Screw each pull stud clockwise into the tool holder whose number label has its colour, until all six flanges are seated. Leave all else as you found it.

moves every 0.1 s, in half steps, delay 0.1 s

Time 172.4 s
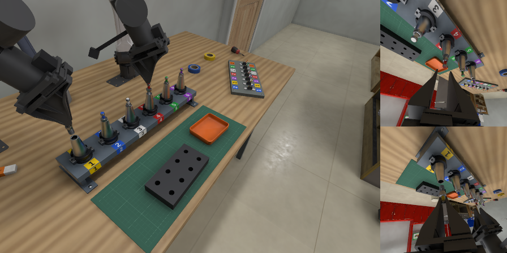C543 R441579327552581526463495593009 L479577377546589505500494600027

hold
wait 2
R504504499500500497500 L504512502502490499497
R506512501500500500500 L507526505503482500500
R504516499 L502534503504480499500
R504514499 L498536501504482499500
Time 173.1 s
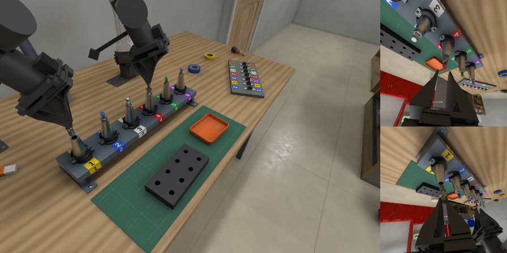C543 R441580328552581526463495593009 L479578377546589507495495600024

R503512500502498499500 L500528500502488499500
R502508499500500497500 L500518500499494498500
R500508500
R500510500
R502512499 L501502502
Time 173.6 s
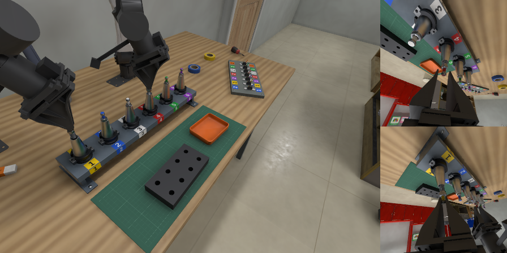C543 R442582328552581526462494593009 L479582377545589510488494599024

R500514500
R500510500 L500500500
hold
hold
R501502502499524498500 L502500499498528501477
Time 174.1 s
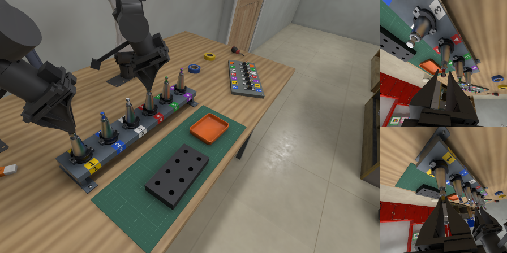C543 R442584327553581526463495593009 L479583377545589511488494599024

R503502500497552500500 L502502499499560506500
R503508498495576504500 L498502497499600508500
R503512495494588505500 L498502494497624510500
R502508496495592504500 L497502492497640510500
R501502494495596504500 L497500492497646510500
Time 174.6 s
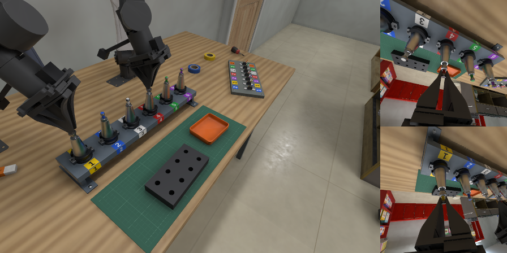C543 R442585327556583499506497600009 L479584377539591487545493589010

R499502496495596504500 L495498494496648511500
R499500496494598505500 L495498494497650512500
R498500497495598504500 L493498495497650512500
R496500495495598504500 L493496498497652512500
R498500497495590504500 L494496499497648512500
